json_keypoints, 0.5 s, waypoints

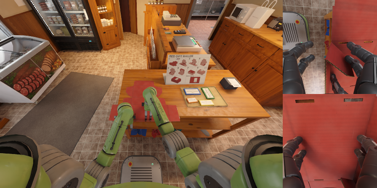R 485 -54 875, 0 0 -100, -100 1 0, 121, tips 18 -69 146, 18 68 146, -18 68 146, -18 -68 146. L 393 88 901, 19 0 -98, 98 0 19, 74, tips 18 45 147, 18 -45 147, -18 -45 147, -18 46 147. Base. Head 0 52. Camera 103 0 1603, 62 0 -78, 0 -100 0
{"right": {"points": [484.9, -54.5, 995.5, 555.6, -54.6, 875.6, 414.6, -53.7, 875.3], "thumb": [18.1, -68.6, 146.2], "index": [18.4, 68.5, 146.1], "middle": [-18.4, 68.4, 146.3], "ring": [-18.4, -67.8, 146.5]}, "left": {"points": [370.2, 87.3, 1018.8, 439.3, 87.5, 910.0, 346.9, 87.6, 892.0], "thumb": [18.5, 45.1, 146.9], "index": [18.4, -45.0, 146.7], "middle": [-18.4, -45.5, 146.8], "ring": [-18.4, 45.6, 146.8]}, "base": [0.0, 0.0, 0.000], "head": [0.000, 0.902]}

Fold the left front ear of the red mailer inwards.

{"right": {"points": [481.7, -54.7, 979.9, 544.4, -55.3, 859.8, 418.9, -54.0, 859.9], "thumb": [18.1, -67.5, 146.2], "index": [18.4, 63.6, 148.6], "middle": [-18.4, 62.3, 148.2], "ring": [-18.4, -67.3, 146.9]}, "left": {"points": [366.1, 78.3, 1016.4, 435.1, 78.1, 907.5, 342.4, 78.3, 889.7], "thumb": [18.5, 45.4, 146.9], "index": [18.4, -45.7, 146.7], "middle": [-18.4, -45.8, 146.8]}, "base": [0.6, 0.0, 0.000], "head": [0.008, 0.902]}
